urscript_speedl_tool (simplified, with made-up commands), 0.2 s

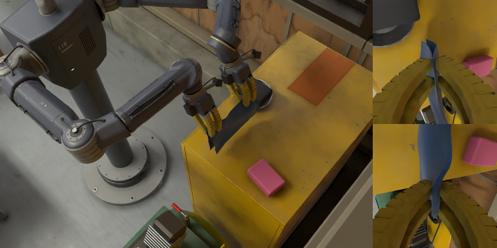R 9 1115 609, 32 89 -34, 60 -47 -65, 2. L 127 1115 720, 32 88 -34, 60 -47 -65, 2. Camera 1237, -6 87 50, 100 7 0

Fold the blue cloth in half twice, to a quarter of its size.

right: speedl(in_tool([0.004, 0.006, 0.003, -0.02, 0.05, -0.07]), a=5)
right: rq_move(253)
left: speedl(in_tool([0.004, 0.004, 0.006, 0.00, -0.04, 0.08]), a=5)
left: rq_move(253)
